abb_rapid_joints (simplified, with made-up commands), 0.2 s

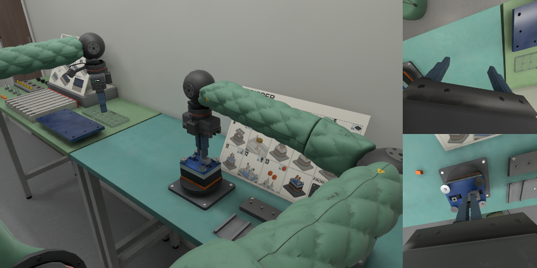R joints 83 26 -79 103 -95 99 91, 733 27 992, 0 0 -100, -26 -97 0, 6. L joints 104 63 -98 98 96 -93 -10, 785 459 1064, 0 0 -100, 71 71 0, 88. Torso joints 637. Camera 6 -388 1487, 77 44 -46, 47 -88 -5
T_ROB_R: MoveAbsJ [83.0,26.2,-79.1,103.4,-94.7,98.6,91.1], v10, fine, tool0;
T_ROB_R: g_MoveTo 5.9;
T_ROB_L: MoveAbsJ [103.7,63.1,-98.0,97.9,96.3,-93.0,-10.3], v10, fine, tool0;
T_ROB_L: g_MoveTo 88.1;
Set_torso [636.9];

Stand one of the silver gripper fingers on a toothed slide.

T_ROB_R: MoveAbsJ [82.7,26.2,-79.3,103.6,-95.1,98.4,91.2], v30, fine, tool0;
T_ROB_R: g_MoveTo 0.0;
